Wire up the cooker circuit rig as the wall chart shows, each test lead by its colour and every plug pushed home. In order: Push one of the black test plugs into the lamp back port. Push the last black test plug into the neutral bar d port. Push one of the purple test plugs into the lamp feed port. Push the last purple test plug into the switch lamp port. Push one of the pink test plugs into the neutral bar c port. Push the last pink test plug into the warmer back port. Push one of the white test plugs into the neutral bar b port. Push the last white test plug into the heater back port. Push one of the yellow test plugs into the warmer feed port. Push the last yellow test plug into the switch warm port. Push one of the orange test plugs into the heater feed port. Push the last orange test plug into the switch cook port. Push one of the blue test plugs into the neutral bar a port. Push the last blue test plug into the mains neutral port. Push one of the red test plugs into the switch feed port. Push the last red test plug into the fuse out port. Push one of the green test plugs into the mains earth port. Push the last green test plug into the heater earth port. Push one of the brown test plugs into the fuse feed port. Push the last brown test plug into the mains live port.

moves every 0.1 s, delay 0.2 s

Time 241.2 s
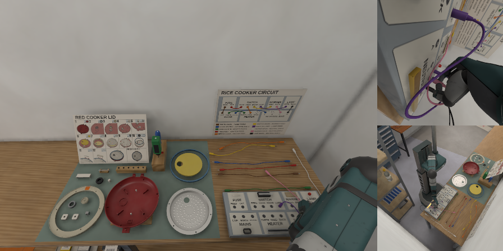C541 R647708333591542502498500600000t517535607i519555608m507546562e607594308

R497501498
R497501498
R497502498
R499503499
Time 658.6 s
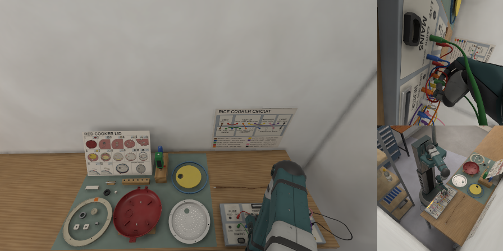C541 R591740335577556532462500593000t516535606i519555608m506545563e582630332

R500505500
R501504499
R501504499
R501503499
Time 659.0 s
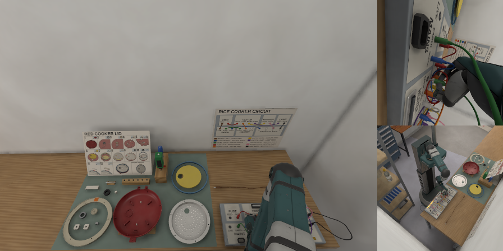C541 R590741335577555533462499592000t516535606i519555608m506545563e581632332

R500503498
hold
R501503497
R501503497
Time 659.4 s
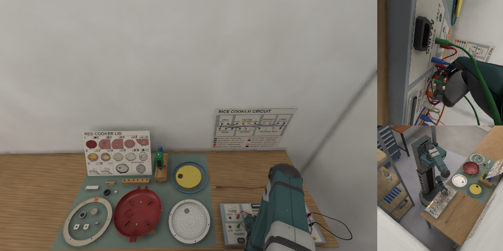C541 R589742335576555533461498592000t516535606i519555608m506545563e581633332

R501503497
R501503498
R501503499
R502504500
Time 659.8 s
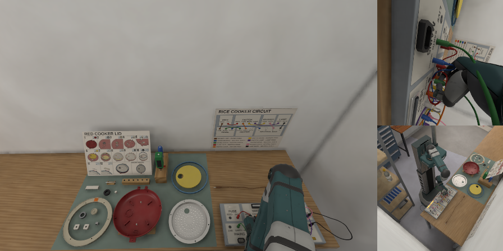C541 R589742334577555533462498592000t516535606i519555608m506545563e581633332

R502504501
R502504500
hold
hold
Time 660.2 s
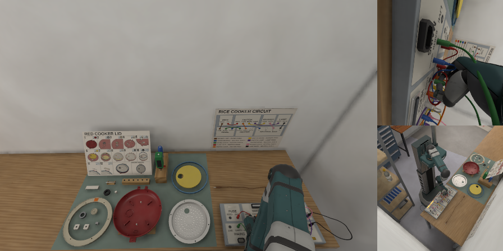C541 R589742335577555533462498592000t516535606i519555608m506545563e581633332

hold
hold
R502492499
R502480499
